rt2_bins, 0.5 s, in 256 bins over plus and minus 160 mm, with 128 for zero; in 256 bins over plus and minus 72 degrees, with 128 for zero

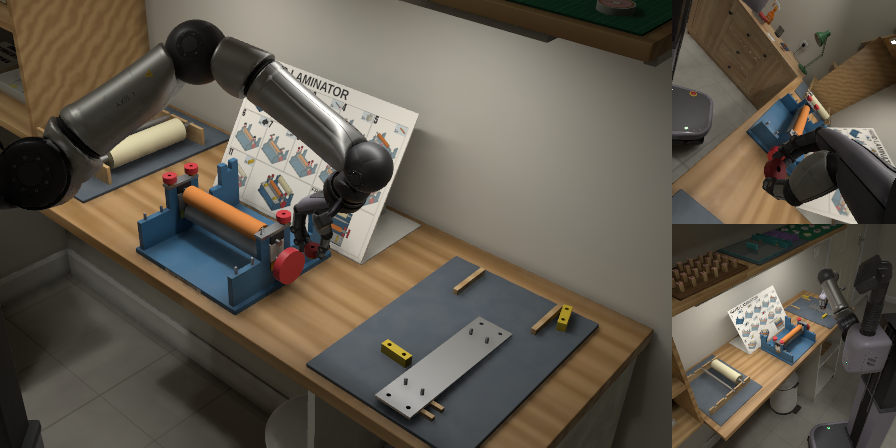R 77 -551 1047, 0 0 -100, 75 66 -1, 20, tips 12 22 104, 20 55 105, 5 55 105, -8 36 47. Base. Camera -998 -503 1779, 84 -6 -54, -6 -100 2

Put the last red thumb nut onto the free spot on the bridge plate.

0 129 128 128 128 128 128 238 128 127 128 128 129 128 128 129 128 128 128 128 212 180 128
